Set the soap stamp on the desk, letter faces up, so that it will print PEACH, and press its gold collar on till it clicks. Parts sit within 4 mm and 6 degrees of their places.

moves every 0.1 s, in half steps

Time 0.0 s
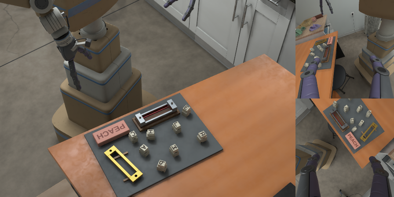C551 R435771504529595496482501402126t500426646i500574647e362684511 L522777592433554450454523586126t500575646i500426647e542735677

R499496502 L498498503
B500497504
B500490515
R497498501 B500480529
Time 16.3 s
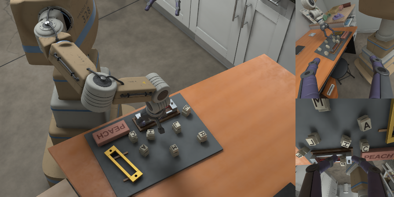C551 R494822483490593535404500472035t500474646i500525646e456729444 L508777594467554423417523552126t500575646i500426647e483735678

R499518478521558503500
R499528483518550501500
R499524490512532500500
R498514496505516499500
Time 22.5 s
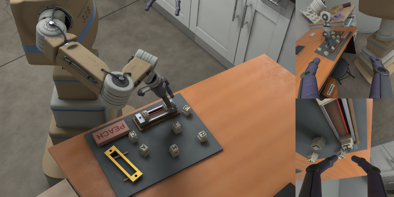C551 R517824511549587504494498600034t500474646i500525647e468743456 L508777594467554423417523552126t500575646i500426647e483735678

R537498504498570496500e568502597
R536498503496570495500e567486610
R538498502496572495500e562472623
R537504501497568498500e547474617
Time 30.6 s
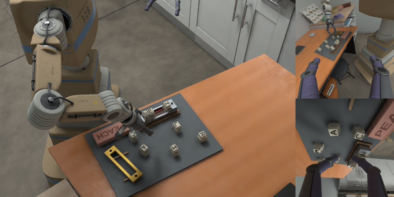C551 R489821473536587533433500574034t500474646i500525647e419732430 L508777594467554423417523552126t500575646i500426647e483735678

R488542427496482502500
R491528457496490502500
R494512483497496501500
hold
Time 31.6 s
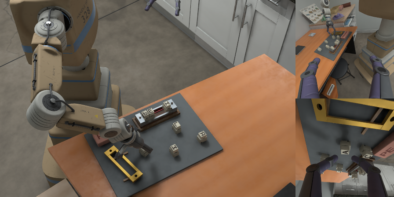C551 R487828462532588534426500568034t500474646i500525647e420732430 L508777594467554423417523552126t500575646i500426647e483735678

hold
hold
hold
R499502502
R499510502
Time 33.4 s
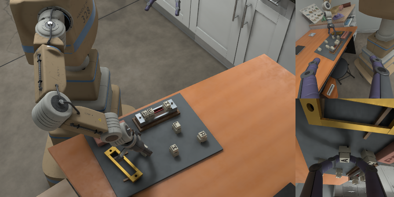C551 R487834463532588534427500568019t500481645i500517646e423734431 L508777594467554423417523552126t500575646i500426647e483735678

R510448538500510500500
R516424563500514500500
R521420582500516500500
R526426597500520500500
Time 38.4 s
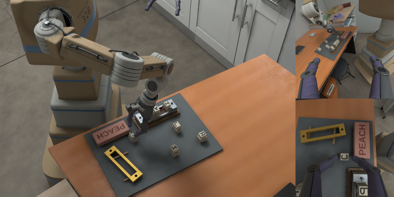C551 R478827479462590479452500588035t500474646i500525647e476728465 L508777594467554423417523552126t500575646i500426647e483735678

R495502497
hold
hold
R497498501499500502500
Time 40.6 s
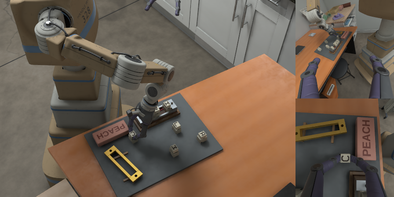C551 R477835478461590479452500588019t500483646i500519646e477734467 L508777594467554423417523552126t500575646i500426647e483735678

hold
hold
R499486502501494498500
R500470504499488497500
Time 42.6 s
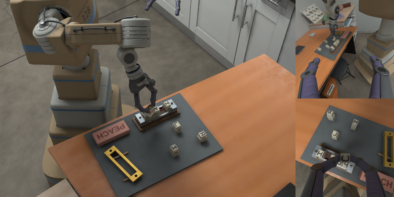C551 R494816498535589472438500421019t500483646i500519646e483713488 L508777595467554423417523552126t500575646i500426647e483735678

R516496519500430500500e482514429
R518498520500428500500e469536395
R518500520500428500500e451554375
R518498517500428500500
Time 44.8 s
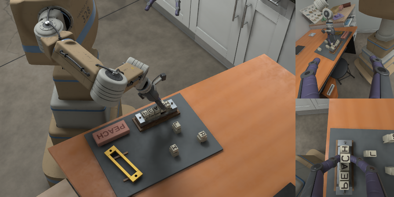C551 R504825508540590518545498411019t500483646i500519646e463731450 L508777594467554423417523552126t500575646i500426647e483735678

R498506499
R497506501
R497506501
R499508502
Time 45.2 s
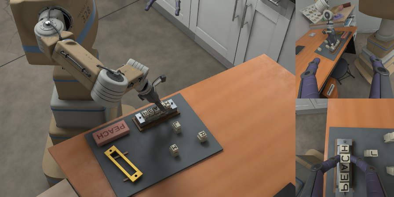C551 R504827508540590518545498411019t500483646i500519646e464733450 L508777594467554423417523552126t500575646i500426647e483735678

R497508501
R497506501
R497506501t500510496i500484494
R499508502t500503499i500495498
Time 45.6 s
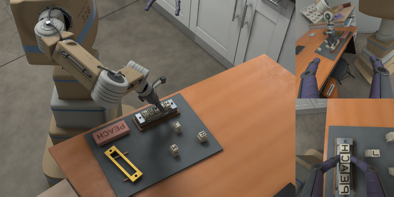C551 R504829508540590518545498411019t500483646i500519646e464734450 L508777594467554423417523552126t500575646i500426647e483735678

R498506499t500499500i500501500
R498502499t500497500i500503500
Rt500495500i500505500
Rt500492500i500507500
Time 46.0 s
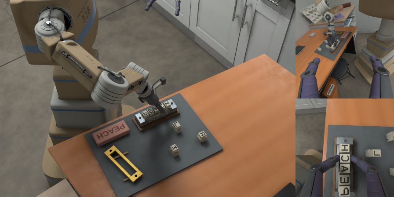C551 R504830508540590518545498411025t500480646i500522646e464735450 L508777594467554423417523552126t500575646i500426647e483735678

Rt500494500i500504500
hold
R496490500500502500500
R492478493500506500500
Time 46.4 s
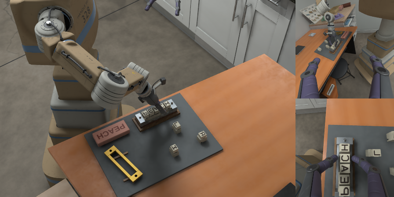C551 R504830508540590518544498410035t500474646i500526646e464735450 L508777594467554423417523552126t500575646i500426647e483735678

R482466475500516500500e488476486
R466454452501532498500
R452462432500544500500t500488500i500512500
R443480419500552500500t500486500i500514500e450500463
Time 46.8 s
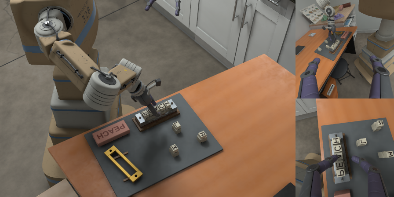C551 R498822498543590510524499403039t500472646i500527647e457730444 L508777594467554423417523552126t500575646i500426647e483735678

R441494411500558500500i500512500e444514464
R441498409500560500500t500495500
R441498409500562500500
R439498407498562499500e452510478
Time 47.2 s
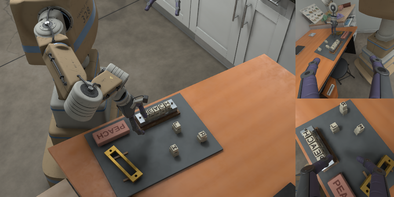C551 R486821479544590492481500402062t500460646i500539646e444731437 L508777594467554423417523552126t500575646i500426647e483735678

R439504407498562499500e451510480
R439512407498562499500
R444524411498558499500
R450538424500550500500
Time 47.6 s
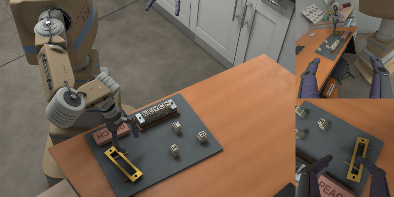C551 R473824459537589473441500419062t500460646i500539646e431733432 L508777594467554423417523552126t500575646i500426647e483735678

R462536442500538500500
R475524464497524501500
R489512484
R496504495500504500500
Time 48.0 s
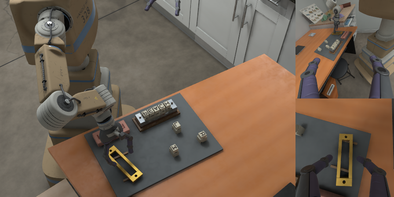C551 R468830450531589466426500432062t500460646i500539646e427735432 L508777594467554423417523552126t500575646i500426647e483735678

hold
hold
hold
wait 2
R500496504
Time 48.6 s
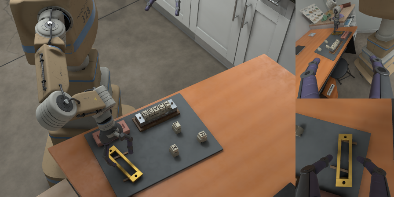C551 R467831450530589466426500433062t500460646i500539646e426735431 L508777594467554423417523552126t500575646i500426647e483735678

hold
hold
hold
R497506501
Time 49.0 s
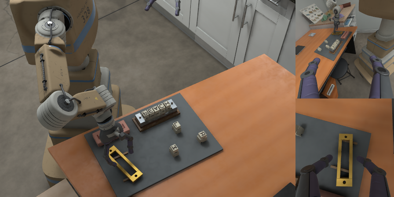C551 R468831450530589466426500433062t500460646i500539646e427735432 L508777594467554423417523552126t500575646i500426647e483735678

R497516501
R497528501
R499534502t500505500i500495500
R499528502
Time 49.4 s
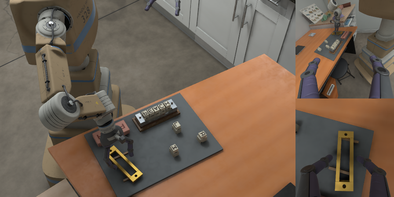C551 R468837450530589466426500433061t500461646i500538647e429737432 L508777594467554423417523552126t500575646i500426647e483735678

R499518502t500505500i500495500
R497508501t500505500i500495500
Rt500505500i500495500
Rt500505500i500495500
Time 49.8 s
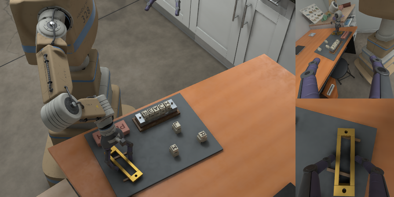C551 R468840450530589466426500433050t500467646i500533647e429738432 L508777594467554423417523552126t500575646i500426647e483735678

Rt500505500i500495500
Rt500504499i500494499
Rt500511497i500483496
R499496502498498499500t500518494i500472491
R500488507498496499500t500520494i500470490
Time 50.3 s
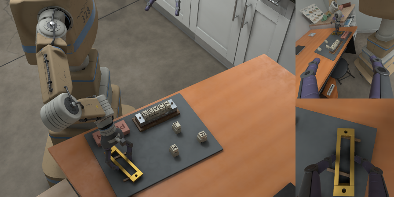C551 R468840450530589466426500433044t500470646i500531647e429738432 L508777594467554423417523552126t500575646i500426647e483735678

R505472515500490500500t500521493i500469489
R516446535500476500500
R527428556500462500500t500520494
R538430574500450500500
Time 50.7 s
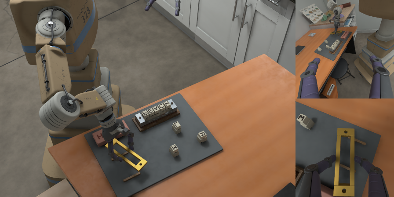C551 R471830457536589472438500421043t500471646i500530646e429735432 L508777594467554423417523552126t500575646i500426647e483735678

R546446583500442500500
R550470588498438499500
R551488591500436500500
R549496590500438500500
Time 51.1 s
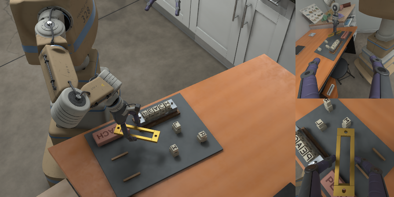C551 R481823473544589487473499404043t500471646i500530646e437735434 L508777594467554423417523552126t500575646i500426647e483735678

R550496593500436500500
R551496594500436500500
R552498589502438501500
R545502581502444501500
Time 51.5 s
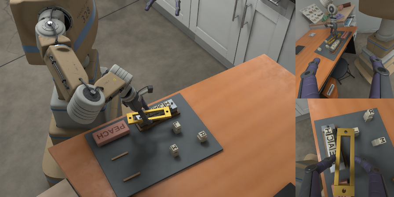C551 R493823495544589510525499403043t500471646i500530646e448736439 L508777594467554423417523552126t500575646i500426647e483735678

R535506565501456498500
R523506544501470498500
R511502521501484498500
R503500507
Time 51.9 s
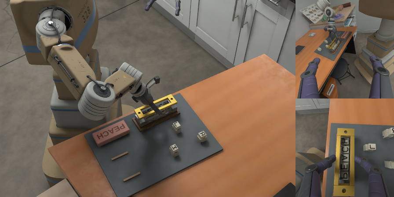C551 R499825505540589520547499412043t500471646i500530646e454738443 L508777594467554423417523552126t500575646i500426647e483735678

hold
hold
hold
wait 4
R497500498
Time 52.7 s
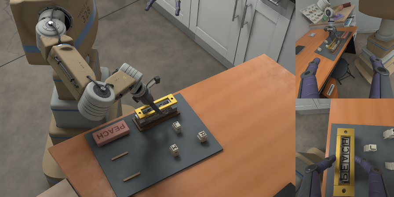C551 R499825505540589521547499412043t500471646i500530646e454738443 L508777594467554423417523552126t500575646i500426647e483735678

R497504498
R498508499
R499508502
R499508502
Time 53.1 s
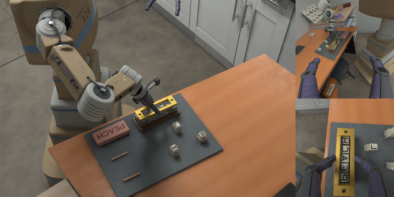C551 R499827505540589521547499412043t500471646i500530646e453739443 L508777594467554423417523552126t500575646i500426647e483735678

R497508501
R497508501
R497506501
R497508501t500510498i500484496
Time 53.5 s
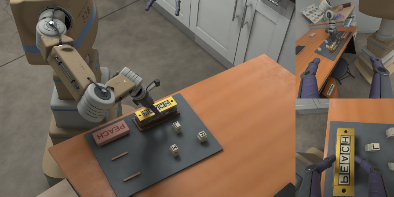C551 R499829505540589521547499412043t500471646i500530646e453741443 L508777594467554423417523552126t500575646i500426647e483735678

R498510499t500501500i500500501
R498506499t500498500i500502500
Rt500496500i500504500
Ri500504500
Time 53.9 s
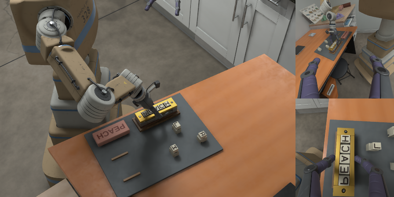C551 R499831505540589521547499412048t500468646i500533647e453742443 L508777594467554423417523552126t500575646i500426647e483735678

hold
Rt500499500i500501500
Rt500499500
Rt500499500
R498496503t500499500
hold
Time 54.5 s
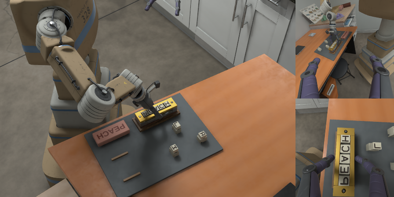C551 R499831505540589521547499412053t500465646i500535647e453742443 L508777594467554423417523552126t500575646i500426647e483735678

R499496502
hold
hold
R498488499
R498480499t500505500i500495500
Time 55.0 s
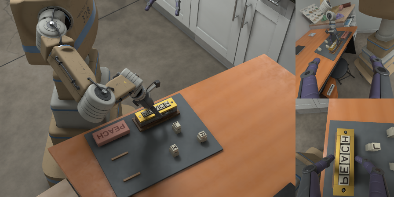C551 R499829505541589521547499412053t500465646i500535647e453741443 L508777594467554423417523552126t500575646i500426647e483735678

R500478500
R499480502t500505500i500495500
Rt500505500i500495500
Rt500502500i500498500
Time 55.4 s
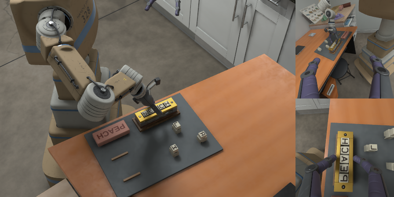C551 R499827505541589521547499412041t500471646i500529647e453739443 L508777594467554423417523552126t500575646i500426647e483735678

R497502501t500506499i500491498
R498506499t500502500i500497500
R498510499t500507498i500489497
R497512501t500500501i500501501
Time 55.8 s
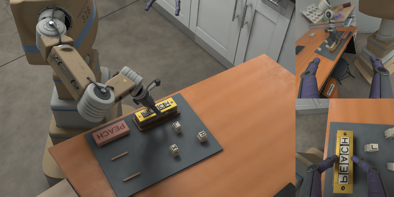C551 R500828505541589521547499412032t500475645i500524646e453740443 L508777594467554423417523552126t500575646i500426647e483735678

R497516501
R497520501
Rt500498501
R497520498t500497501
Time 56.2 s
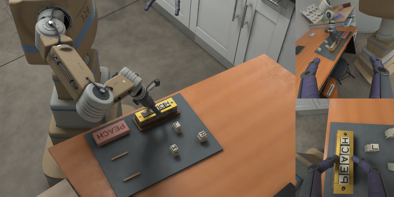C551 R500828505541589521547499412033t500476645i500525646e453741443 L507777594467554423417523552126t500575646i500426647e483735678

hold
Rt500496502
R496516500t500497502
R496504500t500496501i500503501
R496494500t500492501i500507501
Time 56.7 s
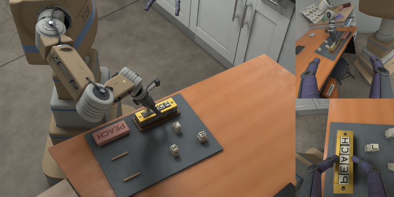C551 R500828505541589521547499412033t500476645i500525646e453741443 L508777594467554423417523552126t500575646i500426647e483735678

R497490501t500489501i500510501
R497488501t500490500
Rt500495500i500505500
R497498501
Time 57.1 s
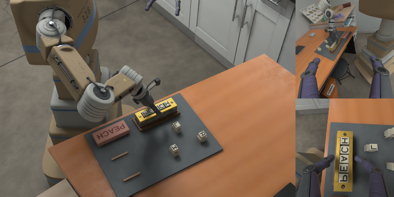C551 R499827505540589521547499412053t500465646i500534647e453740443 L508777594467554423417523552126t500575646i500426647e483735678

R499506502
R499512502
R497514501
R497512501
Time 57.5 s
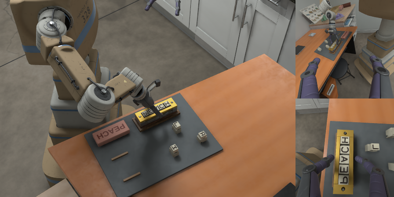C551 R499830505540589521547499412054t500464646i500535647e453741443 L508777594467554423417523552126t500575646i500426647e483735678

R497506501
hold
hold
hold
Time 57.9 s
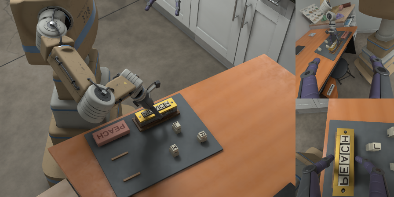C551 R499831505540589521547499412054t500464646i500535647e453742443 L508777594467554423417523552126t500575646i500426647e483735678

Rt500505500i500495500e507494504
R498500499
Rt500505500i500495500
Rt500500499i500495500
Ri500495500
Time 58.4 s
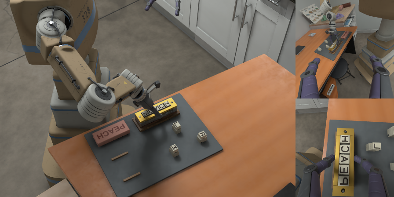C551 R499831505540589521547499412047t500467646i500530647e454741443 L508777594467554423417523552126t500575646i500426647e483735678

R499496502t500508499i500490498
R497494501t500517497i500480494
R497492501t500523494i500472490
Ri500471489
Rt500522493i500470488
